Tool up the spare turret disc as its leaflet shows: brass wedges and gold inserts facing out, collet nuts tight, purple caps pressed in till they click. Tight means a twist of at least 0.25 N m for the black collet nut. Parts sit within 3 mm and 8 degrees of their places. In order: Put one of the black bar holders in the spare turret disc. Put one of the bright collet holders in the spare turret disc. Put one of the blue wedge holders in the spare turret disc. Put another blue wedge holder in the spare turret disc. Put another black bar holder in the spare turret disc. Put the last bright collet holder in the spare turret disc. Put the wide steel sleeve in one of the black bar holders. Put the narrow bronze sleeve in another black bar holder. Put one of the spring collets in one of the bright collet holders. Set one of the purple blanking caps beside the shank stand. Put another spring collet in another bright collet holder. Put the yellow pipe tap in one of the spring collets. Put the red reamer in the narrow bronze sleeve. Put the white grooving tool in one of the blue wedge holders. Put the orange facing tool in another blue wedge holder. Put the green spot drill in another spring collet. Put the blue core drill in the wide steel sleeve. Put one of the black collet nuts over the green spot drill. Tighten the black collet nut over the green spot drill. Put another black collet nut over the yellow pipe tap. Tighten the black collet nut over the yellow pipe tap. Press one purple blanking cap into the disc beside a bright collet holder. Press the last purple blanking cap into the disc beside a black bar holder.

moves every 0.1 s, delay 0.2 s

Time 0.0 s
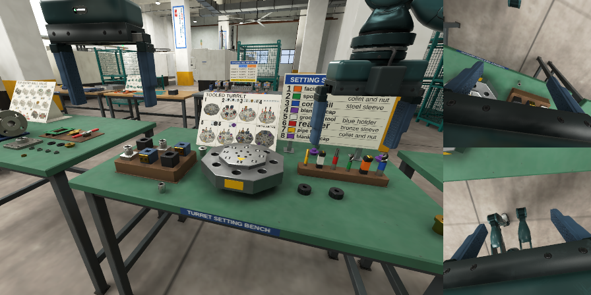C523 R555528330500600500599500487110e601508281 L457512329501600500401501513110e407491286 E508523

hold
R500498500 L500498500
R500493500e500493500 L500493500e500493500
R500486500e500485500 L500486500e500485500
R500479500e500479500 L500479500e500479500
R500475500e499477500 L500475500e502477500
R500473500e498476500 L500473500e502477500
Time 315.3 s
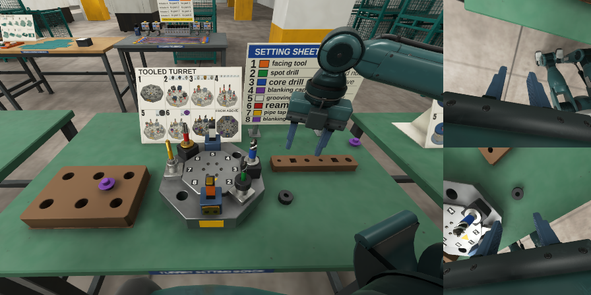C540 R552574342499600500596501472055e616534302 L384575274500600500600500503036e369533202 E478540

R503501501
hold
hold
B501499499
B501495499
B500491499
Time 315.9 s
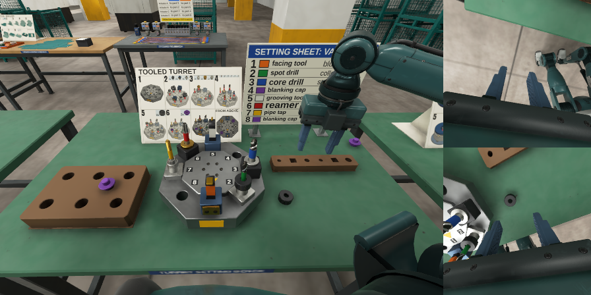C540 R556575343500600500598500482055e616534301 L384575274500600500600500503036e369533202 E478540

B499485500
B499481500
B500476499
B500473499
B500469499
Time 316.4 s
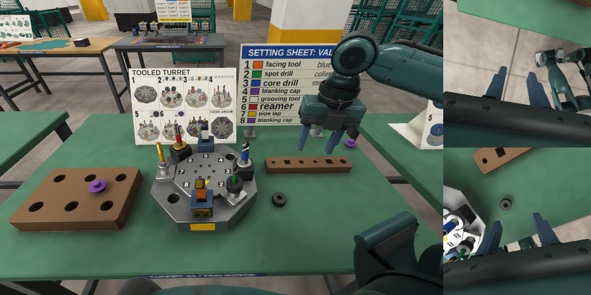C540 R556575343500600500598500482055e617534302 L384575274500600500600500503036e369533202 E478540

B500466499
B500464498
B499463498
B499462498
B499462499
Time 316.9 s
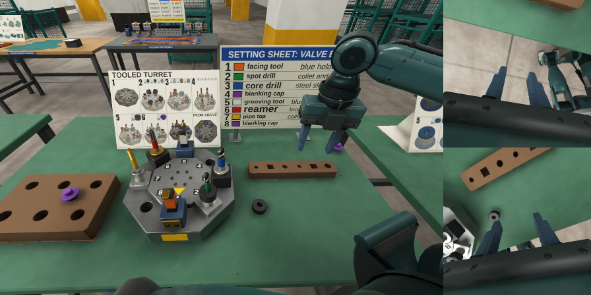C540 R556575343500600500598500482055e616534301 L384575274500600500600500503036e369533202 E478540

B500462499
B500464498
B500466498
B499468499
B499470499
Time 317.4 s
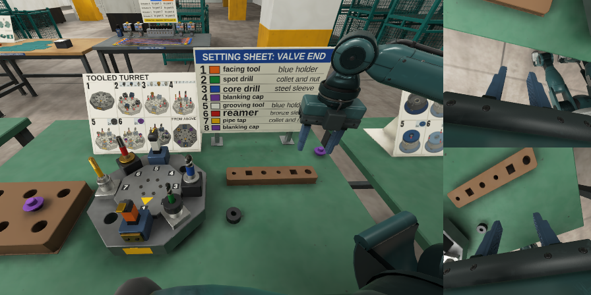C540 R556575343500600500598500482055e616534301 L384575274500600500600500503036e369533202 E478540

B500474499
B500479499
B500483499
B500488499
B500493500
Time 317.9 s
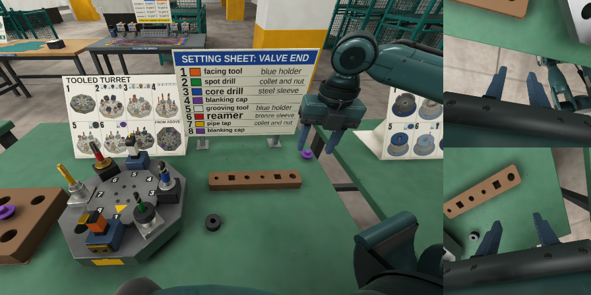C540 R556575343500600500598500482055e616534301 L384575274500600500600500503036e369533202 E478540

hold
hold
hold
hold
hold
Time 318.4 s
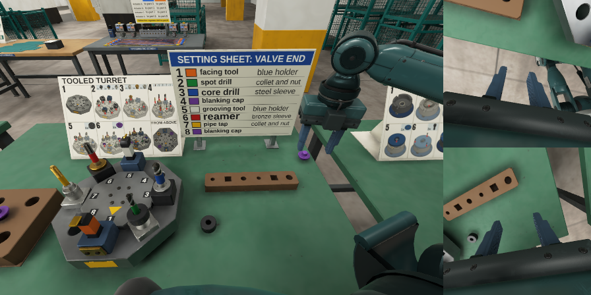C540 R556575343500600500598500482055e616534301 L384575274500600500600500503036e369533202 E478540

E513500
E539500
E570500
E592500
E593500
E572500
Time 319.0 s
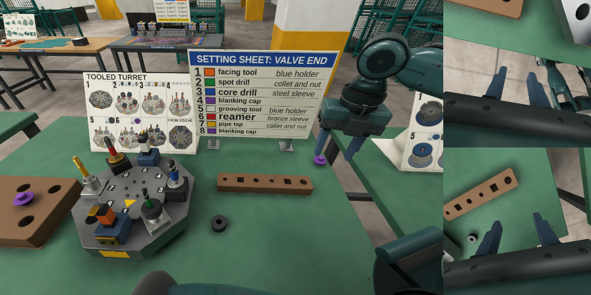C540 R574575332500600500594500465055e626534280 L393575294500600500599500486036e365533225 E488540

hold
hold
hold
hold
hold
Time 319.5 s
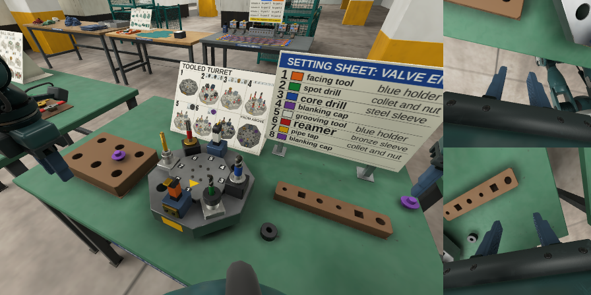C540 R600575305500600500579500439055e634534240 L415575323500600500590500457036e369533266 E505540

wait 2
L508502494500500500523
L518505486500499500500
L533509478500498500500
L545512475500497500500
L555514480500496500500
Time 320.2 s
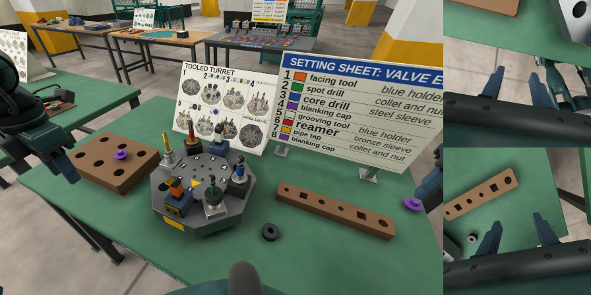C540 R600575305500600500579500439055e635534240 L421576319500600500591500458053e369533267 E506540

L560514487500495500500e522479544
L562514493500495500500
L563513495500495499500
L564513496499495499500
L563513496500495499500
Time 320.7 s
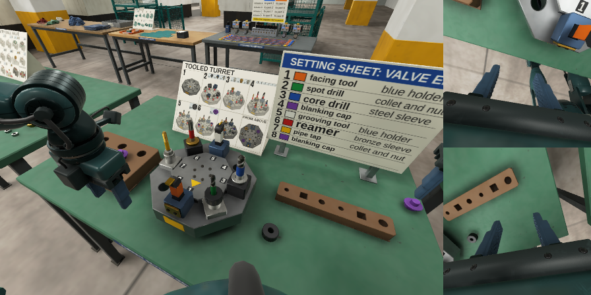C540 R600575305500600500579500439055e634534240 L451583311499600500594501465059e383523290 E506540

L564513496500495499500e560490546
L564513496500495499500e564494540
L564514497500495499500e567498533
L564514497501495499500
L564513499501495499500
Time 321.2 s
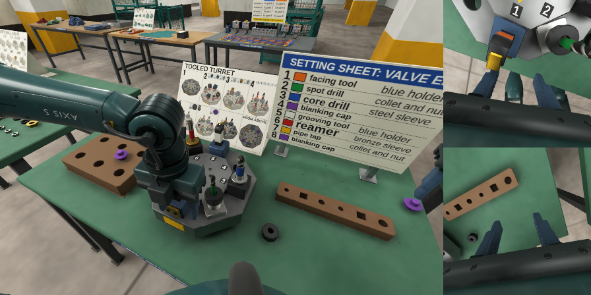C540 R600575305501600500579500439055e634535240 L484590309499600500596501473059e415520314 E506540

L564512502500495499500
L563512508500496499500
L561512514500497499500
L553516516501498499500
L542521515
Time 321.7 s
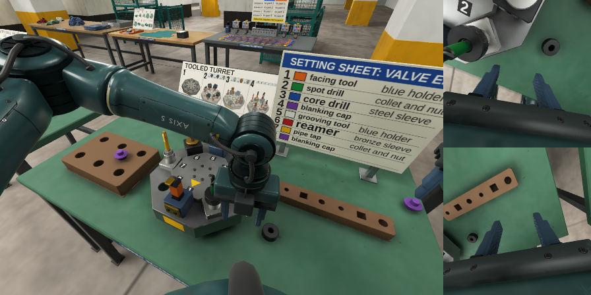C540 R600575305500600500579500439055e634534240 L517597311499600500598500481059e448524320 E506540

L525530510501499499500
L511534506
L503529503
L501519502
L500509501500500500500
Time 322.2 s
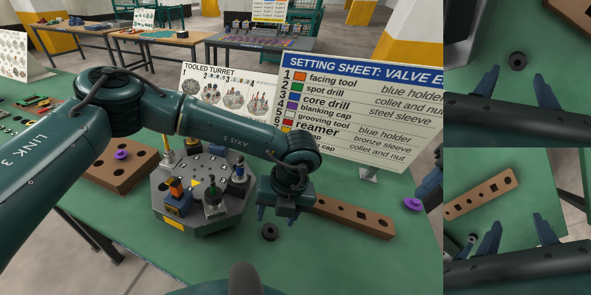C540 R600575305500600500579500439055e634534240 L531611316500600500599500483059e460534320 E506540

L500503501
hold
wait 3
L499500500
hold
hold
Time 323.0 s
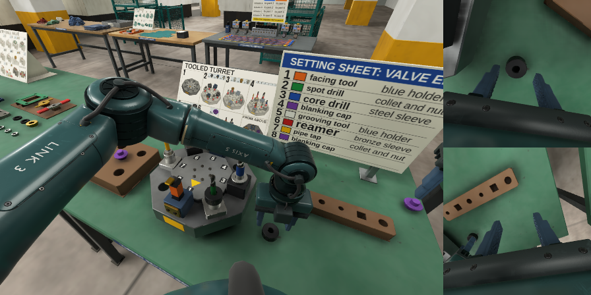C540 R600575305500600500579500439055e634534240 L532614316500600500599500483059e461536320 E506540

hold
L499507499
L499513498
L499518498
L500518500
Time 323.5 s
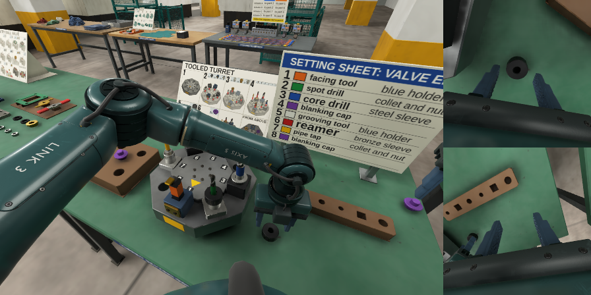C540 R600575305500600500579500439055e635534240 L531617315500600500599500483059e461537320 E506540

L500516500
L500510500
L500505500
hold
hold
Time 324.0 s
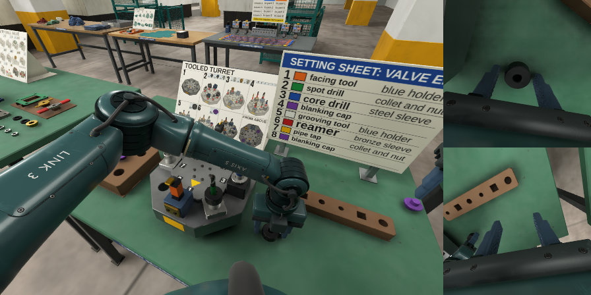C540 R600575305500600500579500439055e634534240 L531624315500600500599500483059e462541320 E506540

L500500500500500500460
L500500500500500500460
L500500500500500500460
L500500500500500500460
L500500500500500500490
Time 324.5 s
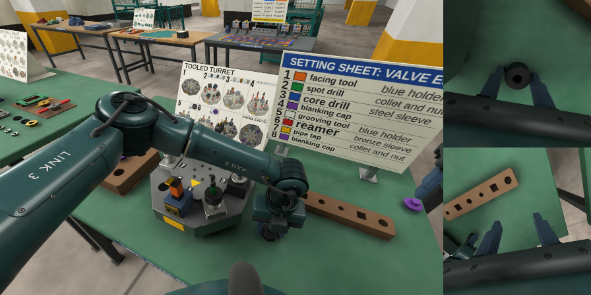C540 R600575305500600500579500439055e634534240 L531624315500600500599500483042e462541320 E506540

L500500500500500500490
L500500500500500500490
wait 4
L500494500
L500487500
L500474500
L500464499e496476500
L500457500
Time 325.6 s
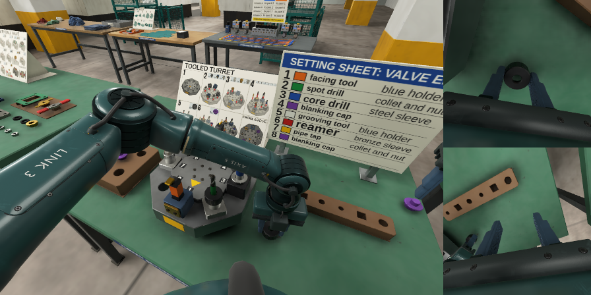C540 R600575305500600500579500439055e634534240 L531618315500600500599500483042e461538320 E506540

L500455500
L500454500
L500454500
L500454500
L500455500
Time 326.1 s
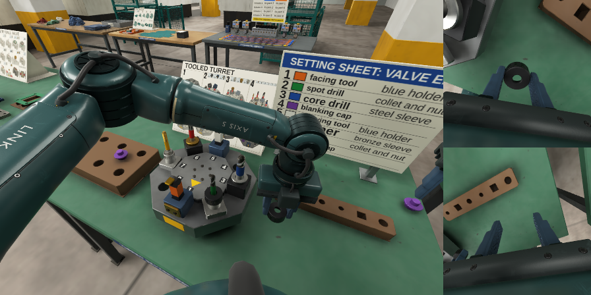C540 R600575305500600500579500439055e634534240 L531594315500600500599500483042e458524319 E506540

L500455500
L498456501500498500500
L488464507500491500500
L476476515500481500500
L463488524500471500500
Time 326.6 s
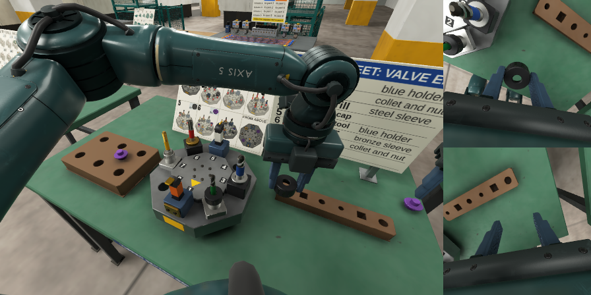C540 R600575305500600500579500439055e634534240 L529572317500600500599500489042e454513317 E506540

L454495530500464500500
L450498532500461500500
L449499533500460501500
L449499533500460501500
L450499532500461500500
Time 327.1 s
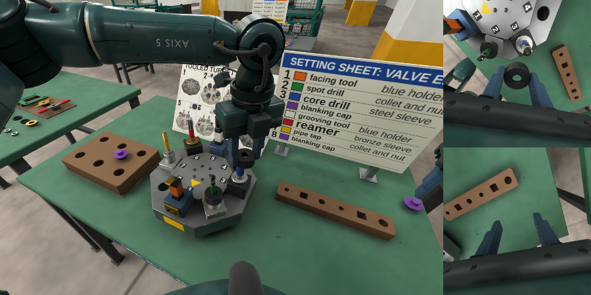C540 R600575305500600500579500439055e635534240 L506568331500600500587500550042e433511315 E506540

L450499532500461500500
L450499532500460501500
L450498533500460501500e473498489
L451498532500461500500
L453498530501464500500
